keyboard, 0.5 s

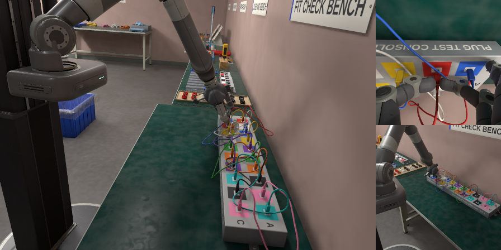R 202 451 1142, 48 88 5, 7 -9 99, 5, tips 0 -16 158, 30 94 176, 0 12 160, -30 96 176. Base. Camera 1280, 2 39 92, 100 -6 0

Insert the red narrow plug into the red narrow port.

> f4 x5 middle 0 -2 -1
